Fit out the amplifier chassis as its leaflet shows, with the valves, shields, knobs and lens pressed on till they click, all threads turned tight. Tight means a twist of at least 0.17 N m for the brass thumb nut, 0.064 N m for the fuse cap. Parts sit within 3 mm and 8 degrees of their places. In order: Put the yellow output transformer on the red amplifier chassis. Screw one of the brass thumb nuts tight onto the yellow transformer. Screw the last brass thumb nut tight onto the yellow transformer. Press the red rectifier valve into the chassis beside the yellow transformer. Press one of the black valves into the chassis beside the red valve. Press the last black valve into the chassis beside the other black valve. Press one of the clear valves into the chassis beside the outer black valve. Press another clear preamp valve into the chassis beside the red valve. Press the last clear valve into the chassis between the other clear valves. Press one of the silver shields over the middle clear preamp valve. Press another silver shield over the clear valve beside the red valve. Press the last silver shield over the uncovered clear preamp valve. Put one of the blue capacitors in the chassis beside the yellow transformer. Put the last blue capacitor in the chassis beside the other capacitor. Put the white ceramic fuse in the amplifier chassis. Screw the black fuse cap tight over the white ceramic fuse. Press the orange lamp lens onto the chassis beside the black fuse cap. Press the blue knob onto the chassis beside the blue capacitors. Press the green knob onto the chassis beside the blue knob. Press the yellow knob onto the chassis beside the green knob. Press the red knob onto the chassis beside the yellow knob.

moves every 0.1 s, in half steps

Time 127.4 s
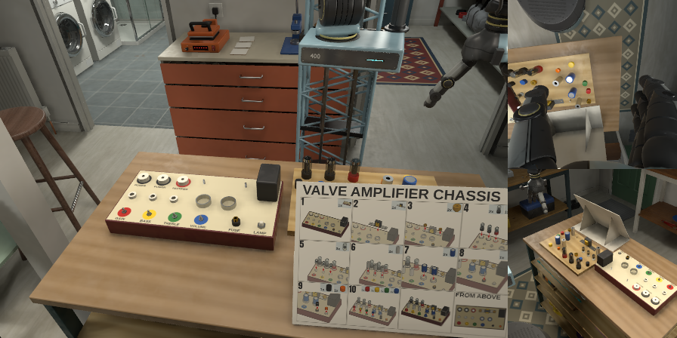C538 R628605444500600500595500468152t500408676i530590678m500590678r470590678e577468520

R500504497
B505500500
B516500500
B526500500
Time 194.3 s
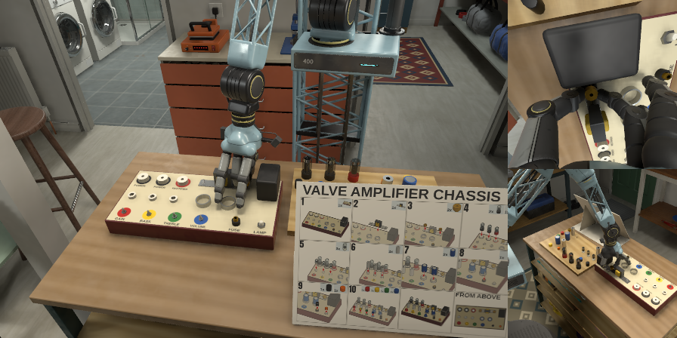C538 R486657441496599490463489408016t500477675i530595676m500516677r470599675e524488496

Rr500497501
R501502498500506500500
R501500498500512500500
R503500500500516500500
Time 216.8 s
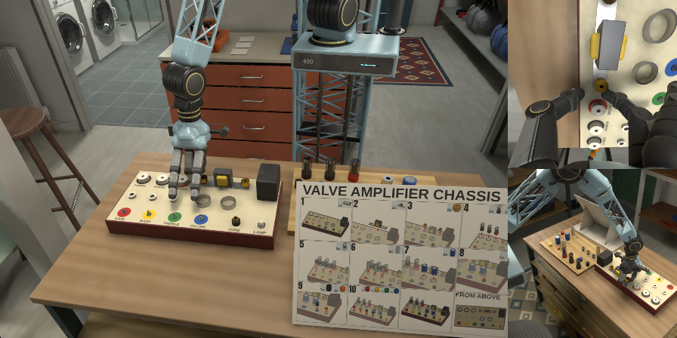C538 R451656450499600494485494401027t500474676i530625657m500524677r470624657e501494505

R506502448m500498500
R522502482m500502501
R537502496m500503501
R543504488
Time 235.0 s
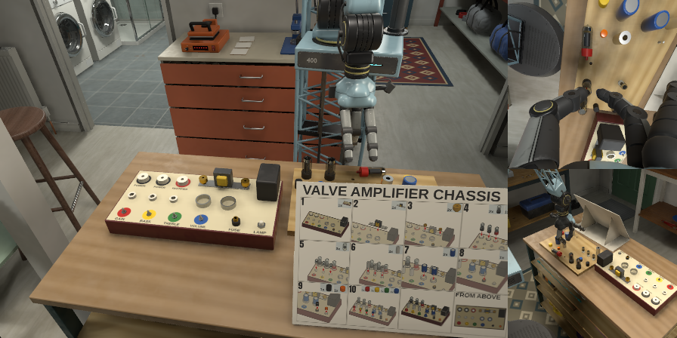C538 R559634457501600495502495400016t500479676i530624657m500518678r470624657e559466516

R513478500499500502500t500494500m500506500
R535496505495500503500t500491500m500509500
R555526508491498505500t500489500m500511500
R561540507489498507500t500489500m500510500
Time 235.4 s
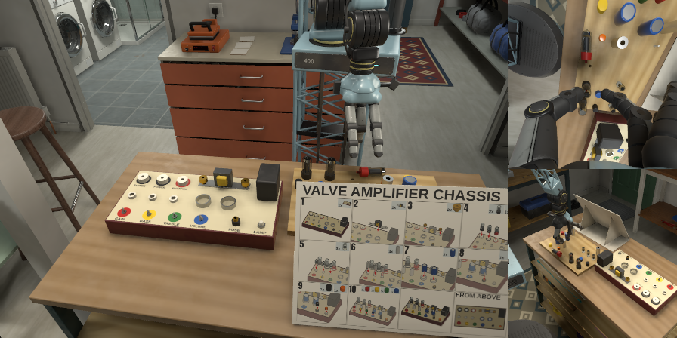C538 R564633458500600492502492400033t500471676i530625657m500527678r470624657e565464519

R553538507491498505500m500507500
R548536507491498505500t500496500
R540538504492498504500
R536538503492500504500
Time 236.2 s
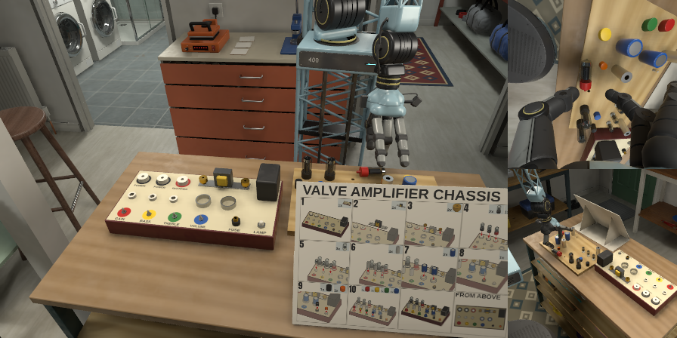C538 R581648461493598480505480402047t500464676i530625657m500534678r470624657e588472508

R526550500493498502500
R523542500
R510530500
R501516498e527506504
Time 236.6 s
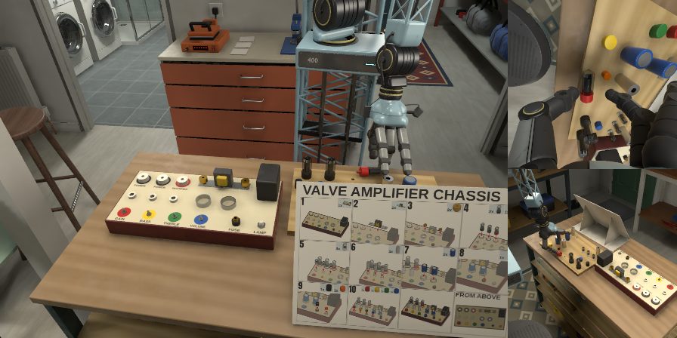C538 R584656462492597477506477403047t500464676i530625657m500534678r470624657e598478502

R497510495e521500512
Re515494517
R501504498
hold
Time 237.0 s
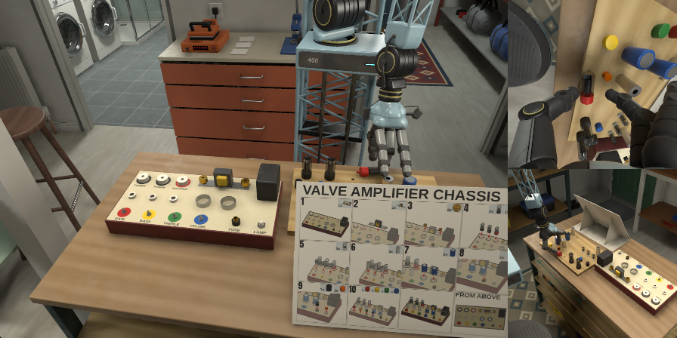C538 R584657461493597477506477403047t500464676i530625657m500534678r470624657e600479502

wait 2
Rm500499500
R500506497
R500510497t500506499i500498502m500491498r500498502
R501514498499502502500t500502500i500500499m500498500r500501500
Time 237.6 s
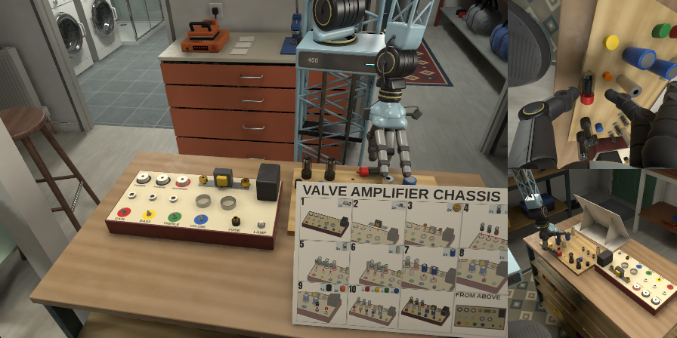C538 R584657461493597477506477403043t500465676i530624657m500532678r470624657e600480501

R500514500t500504499i500499500m500495499r500500501
R501514498t500500501i500501499m500502501r500501499
R500512497498500499500i500505496
R498514499i500505496r500501499
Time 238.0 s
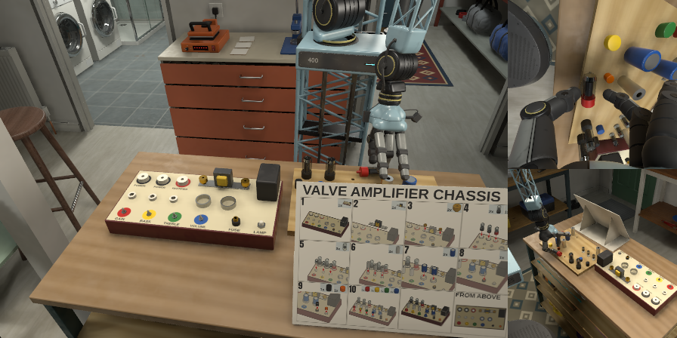C538 R584660461492597476505476403040t500467676i530622659m500530678r470625657e603482500

R500514500e515502504
R500514497e517502504
R500514497497500500500e521502506
R500514500e521504509
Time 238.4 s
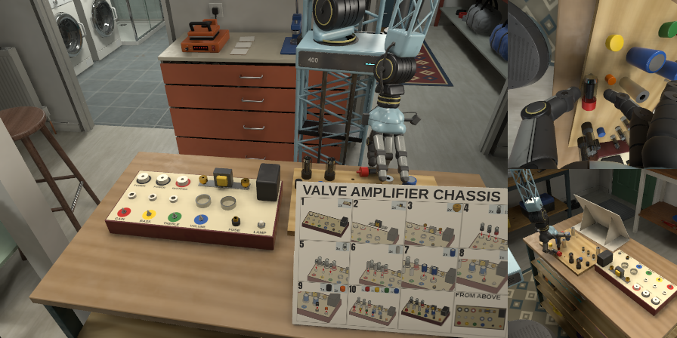C538 R584662462492596475505475403041t500467676i530623658m500531678r470625657e605484497

R500514500e521504509
R500514500i500502498e521504506
R500514497e521504506
R500514497e521504506
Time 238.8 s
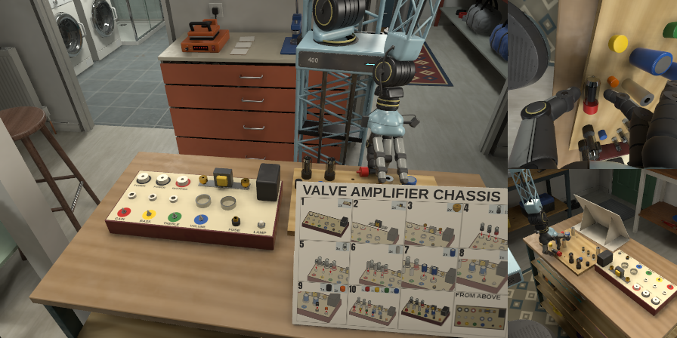C538 R584664462492596474505475403041t500467676i530623659m500531678r470625657e607486496

R500514497497502500500e521504506
Re518500509
R500506500500500500500
hold
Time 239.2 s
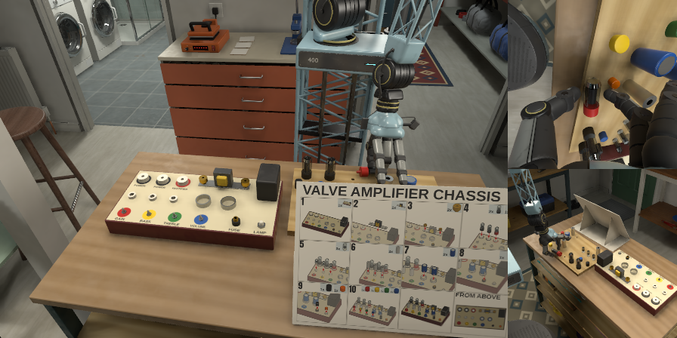C538 R584666462492596473504474404041t500467676i530623659m500531678r470625657e608488495

hold
R500504497t500502500i500502498m500499500
Rt500505500m500496500
Rt500508500m500492500
Rt500510500m500490500
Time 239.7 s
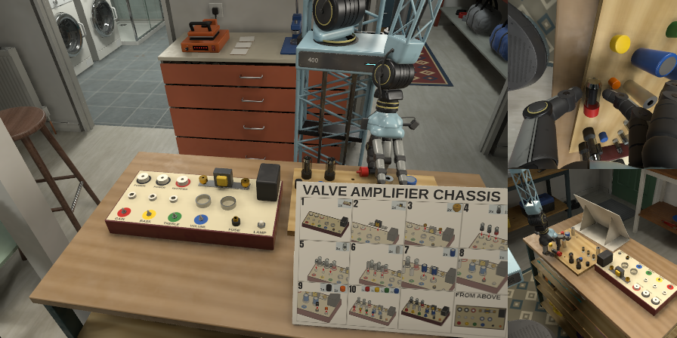C538 R584666462492596473504474404033t500471676i530622659m500527678r470625657e608488494

Rt500506500m500494500
Rm500499500
Rt500504498i500502498m500493497r500498501
Rt500507497i500498501m500487495r500493506
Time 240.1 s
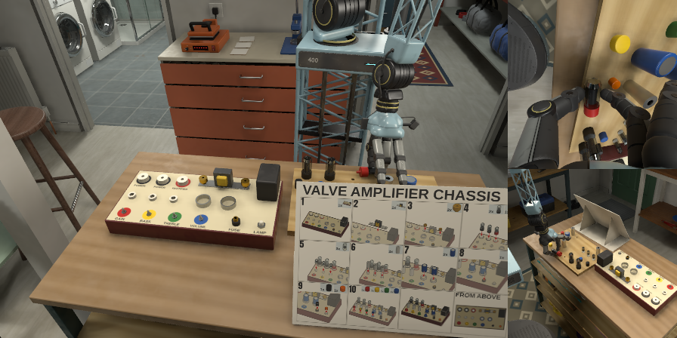C538 R584666462492596473504474404025t500475677i530622660m500524679r470624657e608488494

Rt500510496i500494505m500483494r500493506
R500494497i500493506r500492506
R500482497i500494504r500492506
R500472500i500495503r500492506
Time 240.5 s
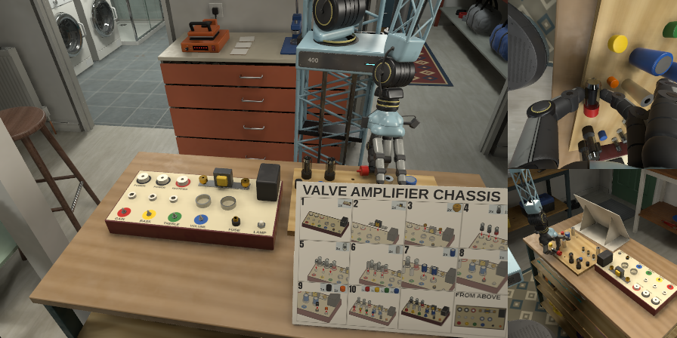C538 R584664462492596473504474404024t500476676i530612667m500522678r470615665e607486496

R500466500i500495503r500492505
R500470497i500493505r500492505
R500476497i500492505r500492505
R500486497i500496502r500492505
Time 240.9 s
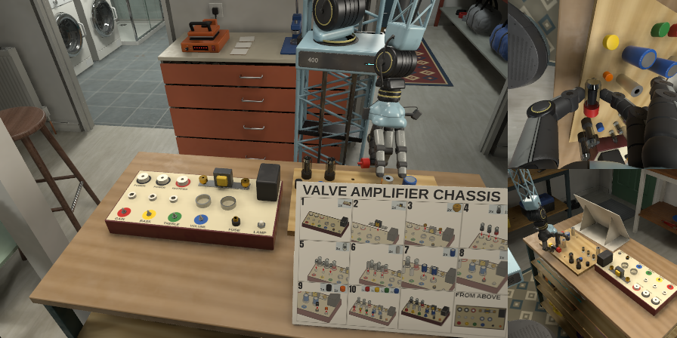C538 R584657462492596473504474404024t500476676i530605672m500522678r470605671e603480502

R500494497i500501499r500492504
R500500497i500499500
Ri500496502r500496502
hold
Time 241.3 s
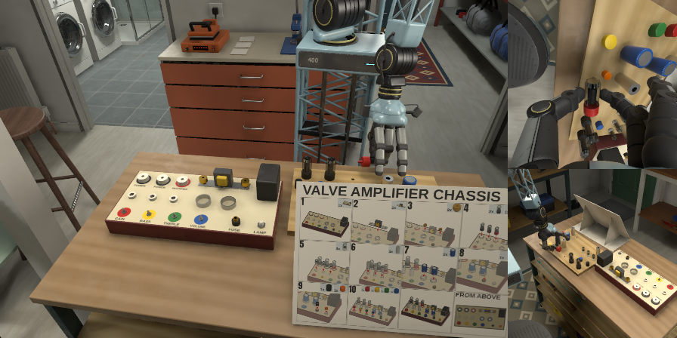C538 R584656462492596473504474404023t500476676i530601674m500522678r470597676e603479504

Ri500496502r500498501
hold
hold
R500484497i500498501r500499500
R497464498501502498500
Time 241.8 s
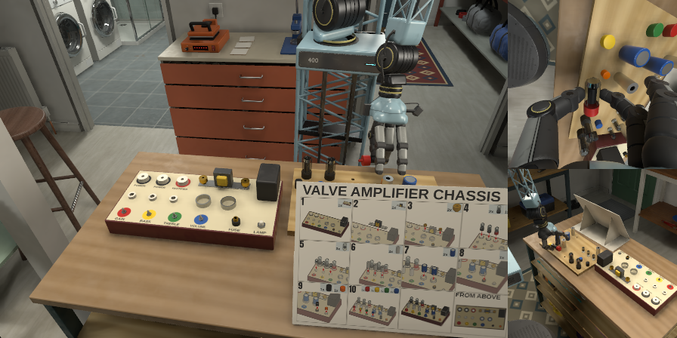C538 R584653462492596473504474404023t500476676i530598675m500522678r470594676e602478505

R488456498501504496500
R478460498501508493500
R474462497501508493500
R474466500503508492500
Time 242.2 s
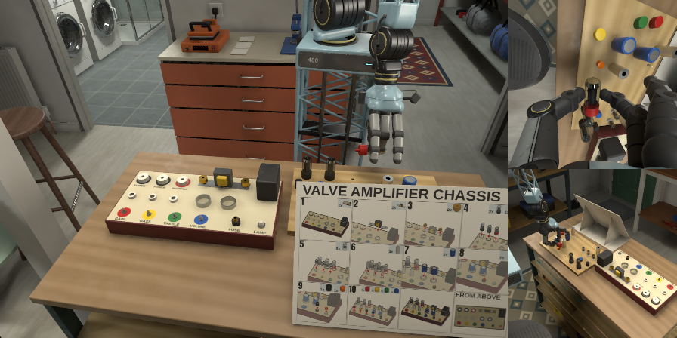C538 R580644462495596474498474404023t500476676i530597676m500522678r470594676e590470513

R476478501503508492500
R476490498501508493500
R478494498501508493500
R478494498501508493500
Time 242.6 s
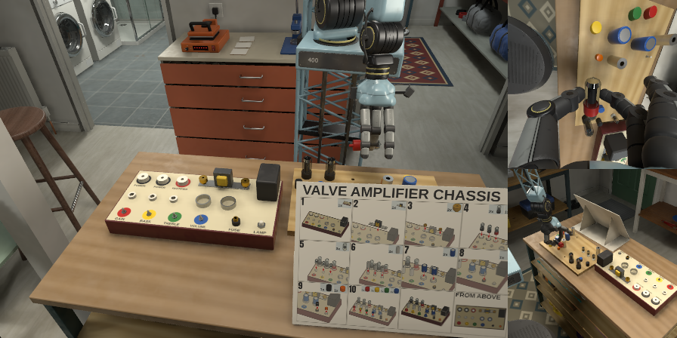C538 R575641463499597475491475404023t500476676i530597676m500522678r470594676e577466516

R478494498502508491500
R477494500502508491500
R476492498501508493500
R477494500501508493500
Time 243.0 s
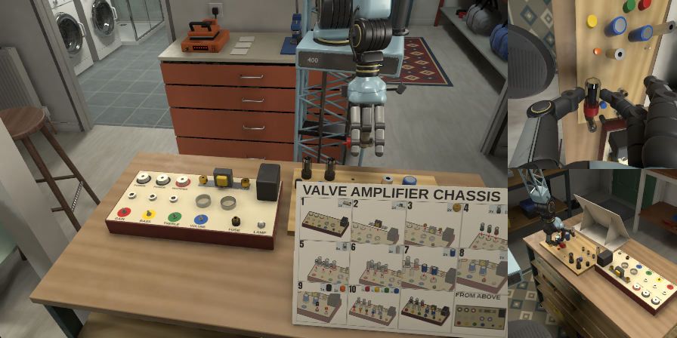C538 R571639463502597475484476404023t500476676i530597676m500522678r470594676e566465517

R478498498501508493500
R478500498501508493500
R476500498501508493500
R476500498499508492500
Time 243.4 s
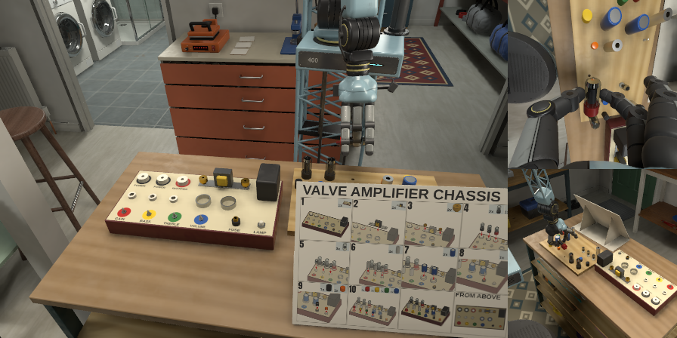C538 R566638463506597475477477405023t500476676i530597676m500522678r470594676e556465519

R477500500499508492500
R477500500501508493500
R478500498501508493500
R478500498499508492500
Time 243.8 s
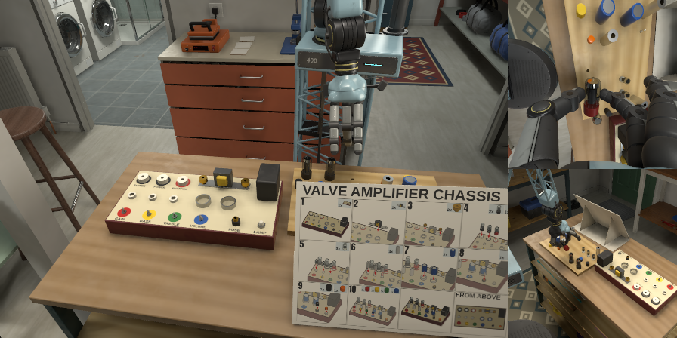C538 R560637463510596474470478407023t500476676i530597676m500522678r470594676e546465522

R477502500497510490500
R479502501497510490500
R482502501499508492500
R483502499498508493500
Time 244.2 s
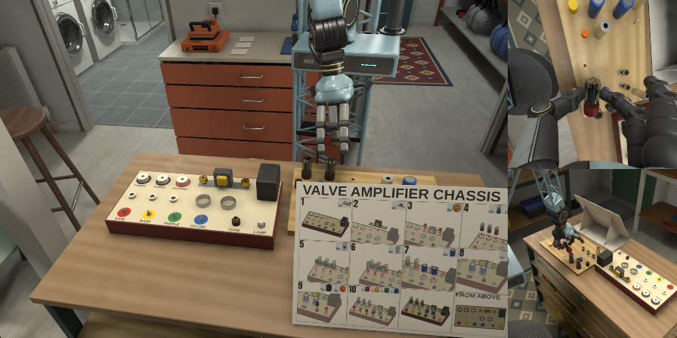C538 R553637464515595472462479410023t500476676i530597676m500522678r470594676e536466525

R483504502498510493500
R480504502497512490500
R470506502497514490500
R463508498497514488500
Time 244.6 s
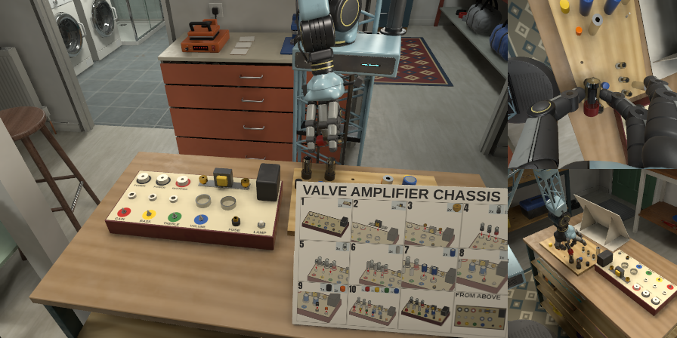C538 R548636465518593468453479414023t500476676i530597676m500522678r470594676e525467530

R461508497497512488500
R456508498496514486500
R456506501494516488500
R460506502494516488500
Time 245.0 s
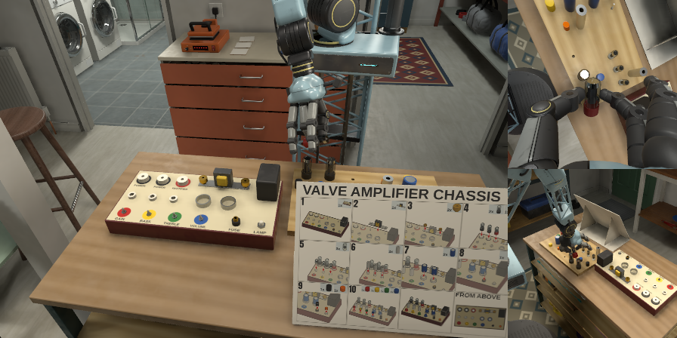C538 R538637465523590463443482420023t500476676i530597676m500522678r470594676e509472538

R463504501493516487500
R454504499491518485500
R444506499491520485500
R440506498490522484500
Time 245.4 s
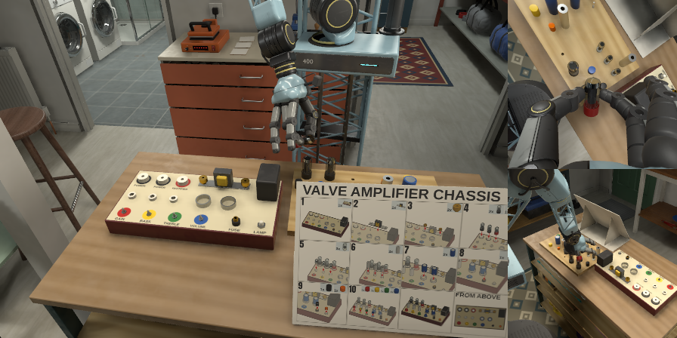C538 R528637465526585454431484430023t500476676i530597676m500522678r470594676e492479551

R441506497488522483500
R434506499487524482500
R427506498484528482500
R425506494481528482500
